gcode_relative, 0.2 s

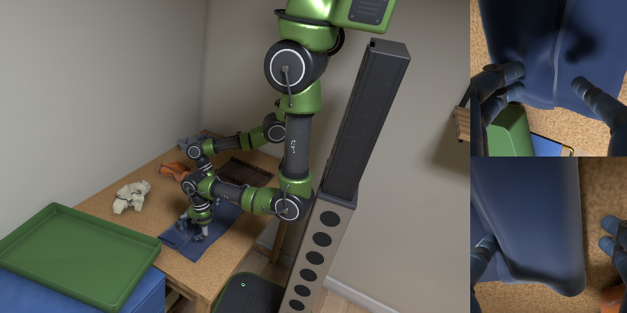R 389 -57 25, 1 0 -100, 99 -13 1, 102, tips 0 -60 146, 12 59 147, -12 59 147. L 336 185 58, 33 -5 -94, -93 13 -33, 46, tips 0 32 145, 12 -31 146, -12 -31 147. Base. Camera -36 956 939, 25 -81 -52, -92 -37 13

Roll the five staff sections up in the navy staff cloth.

T1 G91 G1 X0.0 Y0.0 Z0.0 A0.0 B0.0 C0.0 S101.9
T2 G91 G1 X0.0 Y0.0 Z0.0 A0.0 B0.0 C0.0 S48.4
